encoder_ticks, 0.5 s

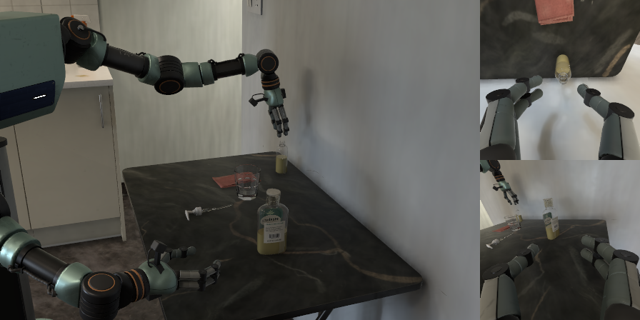R joints 28 0 51 89 -69 -7, 634 -19 845, 35 93 -10, 93 -36 -6, 66, tips 0 -42 146, 12 41 146, -12 41 146. L joints 38 54 51 39 -89 -81, 507 711 909, 16 13 -98, -65 76 0, 54, tips 0 36 145, 12 -35 146, -12 -35 146. Torso joints 682. Camera 1106 -795 1427, -41 83 -36, 90 45 1
2364,2049,2624,3057,1266,1969,66,0,-42,146,12,41,146,-12,41,146,2483,2667,2627,2492,1037,1122,54,0,36,145,12,-35,146,-12,-35,146,682

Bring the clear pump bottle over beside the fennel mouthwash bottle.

2364,2049,2624,3057,1266,1969,66,0,-42,146,12,41,146,-12,41,146,2522,2639,2527,2452,1094,1073,44,0,30,145,12,-30,146,-12,-30,146,682
